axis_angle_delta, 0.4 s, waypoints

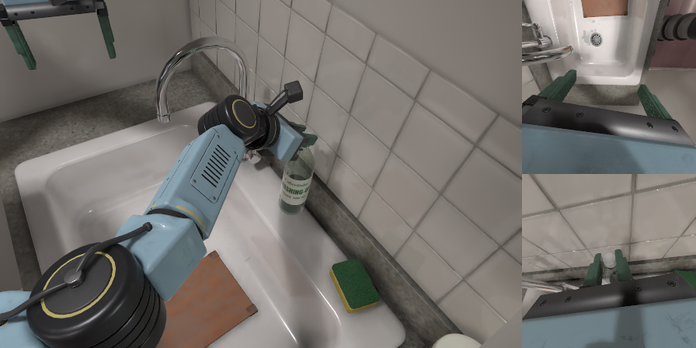R 738 -121 234, 84 7 -53, 9 -100 1, 23. L 408 106 370, 1 0 -100, -98 20 -1, 110. Camera 365 -490 709, 39 52 -76, 84 -53 7

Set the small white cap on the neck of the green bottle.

right rotation: 0.94 -0.15 0.31 0.1; gripper: 6.6
